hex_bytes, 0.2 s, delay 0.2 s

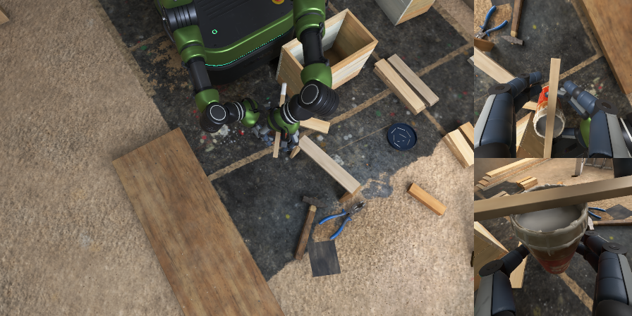R 134 1028 433, 83 50 -23, -27 0 -96, 56, tips 0 -37 145, 12 36 147, -12 38 146. L 121 946 347, -3 98 -20, -99 0 16, 33, tips 0 26 145, 12 -24 147, -12 -24 147. Camera 1233, 0 95 30, 100 0 0

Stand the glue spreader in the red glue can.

800800800800800800AAE800800800800800800800800800800800800800800800C798007CB7FD8008457FF8008457FF
